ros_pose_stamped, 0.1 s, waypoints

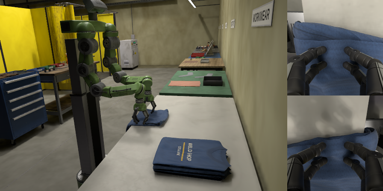R 426 -175 823, 1 1 -100, -100 2 -1, 36, tips 18 -26 147, 18 26 146, -18 26 147, -18 -25 147. L 431 44 823, 1 0 -100, 100 -1 1, 35, tips 19 25 147, 18 -25 147, -18 -25 147, -18 26 147. Base. Camera 871 -1580 1448, -27 92 -28, 96 27 -5
right_pose: {position: {x: 0.4261, y: -0.1750, z: 0.8230}, orientation: {x: -0.700, y: 0.714, z: 0.001, w: 0.004}}
right_gripper: {position: 0.0357}
right_thumb: {thumb_x: 0.0184, thumb_y: -0.0256, thumb_z: 0.1468}
right_index: {index_x: 0.0184, index_y: 0.0261, index_z: 0.1464}
right_middle: {middle_x: -0.0184, middle_y: 0.0256, middle_z: 0.1466}
right_ring: {ring_x: -0.0184, ring_y: -0.0254, ring_z: 0.1467}
left_pose: {position: {x: 0.4309, y: 0.0438, z: 0.8232}, orientation: {x: 0.712, y: 0.702, z: 0.003, w: 0.002}}
left_gripper: {position: 0.0349}
left_thumb: {thumb_x: 0.0186, thumb_y: 0.0254, thumb_z: 0.1469}
left_index: {index_x: 0.0184, index_y: -0.0255, index_z: 0.1469}
left_middle: {middle_x: -0.0184, middle_y: -0.0255, middle_z: 0.1466}
left_ring: {ring_x: -0.0184, ring_y: 0.0255, ring_z: 0.1468}
base: {forward: 0.0000, left: 0.0000, turn_left: 0.000}

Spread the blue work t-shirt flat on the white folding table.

right_pose: {position: {x: 0.4288, y: -0.1752, z: 0.8205}, orientation: {x: -0.700, y: 0.714, z: 0.001, w: 0.003}}
right_gripper: {position: 0.0384}
right_thumb: {thumb_x: 0.0184, thumb_y: -0.0254, thumb_z: 0.1464}
right_index: {index_x: 0.0184, index_y: 0.0276, index_z: 0.1473}
right_middle: {middle_x: -0.0184, middle_y: 0.0283, middle_z: 0.1474}
right_ring: {ring_x: -0.0184, ring_y: -0.0260, ring_z: 0.1473}
left_pose: {position: {x: 0.4338, y: 0.0447, z: 0.8210}, orientation: {x: 0.708, y: 0.706, z: 0.003, w: 0.003}}
left_gripper: {position: 0.0372}
left_thumb: {thumb_x: 0.0190, thumb_y: 0.0254, thumb_z: 0.1472}
left_index: {index_x: 0.0184, index_y: -0.0284, index_z: 0.1469}
left_middle: {middle_x: -0.0184, middle_y: -0.0277, middle_z: 0.1469}
left_ring: {ring_x: -0.0184, ring_y: 0.0245, ring_z: 0.1458}
base: {forward: -0.0001, left: 0.0006, turn_left: 0.000}
